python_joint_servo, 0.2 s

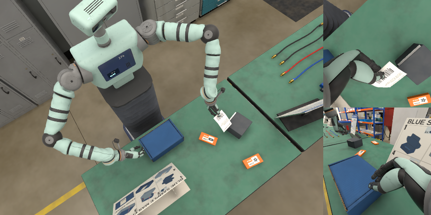R joints 37 59 -66 96 125 -29 -1, 398 -138 148, -34 61 -72, 88 48 -1, 8, tips 13 29 105, 18 50 105, 3 50 105. L joints 87 64 -123 96 -117 37 67, 507 347 172, 81 16 -57, 54 17 82, 0, tips 13 -35 104, 17 -41 105, 4 -43 104. Torso joints 450. Base. Camera 796 -105 1320, -41 16 -90, 55 83 -11
right.servo_j([0.646, 1.034, -1.154, 1.684, 2.185, -0.509, -0.022])
right.gripper.move(0.008)
right.move_thumb(0.013, 0.029, 0.105)
right.move_index(0.018, 0.050, 0.105)
right.move_middle(0.003, 0.050, 0.105)
left.servo_j([1.510, 1.109, -2.141, 1.677, -2.047, 0.651, 1.178])
left.gripper.move(0.000)
left.move_thumb(0.013, -0.035, 0.104)
left.move_index(0.017, -0.041, 0.105)
left.move_middle(0.004, -0.043, 0.104)
torso.move(0.450)
base.move(0.000, 0.000, 0.000)

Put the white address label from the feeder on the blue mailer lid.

right.servo_j([0.644, 1.031, -1.153, 1.681, 2.185, -0.509, -0.026])
right.move_thumb(0.013, 0.029, 0.104)
right.move_index(0.017, 0.051, 0.105)
left.servo_j([1.544, 1.039, -2.125, 1.710, -2.025, 0.688, 1.232])
left.move_thumb(0.017, -0.063, 0.088)
left.move_index(0.015, -0.023, 0.095)
left.move_middle(0.004, -0.036, 0.100)
torso.move(0.452)
